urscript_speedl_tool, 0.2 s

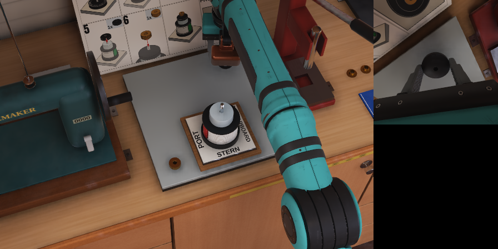R 83 1154 963, 1 100 0, 100 -1 -3, 56. Camera 1222, -1 84 55, 100 1 0

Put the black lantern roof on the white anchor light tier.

speedl(in_tool([-0.054, 0.001, -0.251, 0.00, 0.00, 0.00]), a=5)
rq_move(147)
